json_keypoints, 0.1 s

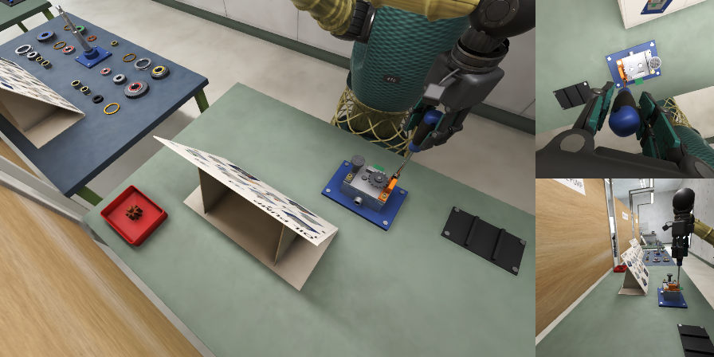R 690 86 274, 1 0 -100, -71 -70 -1, 42. Base. Camera 1121 -19 674, -44 -29 -85, -43 90 -8
{"arm": {"points": [688.8, 86.3, 394.3, 711.8, 108.3, 274.5, 667.5, 64.3, 274.2]}, "base": [0.0, 0.0, 0.000]}

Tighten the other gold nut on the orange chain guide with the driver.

{"arm": {"points": [688.1, 86.8, 395.1, 699.1, 115.6, 275.0, 678.6, 56.7, 275.2]}, "base": [-0.2, 0.1, 0.000]}
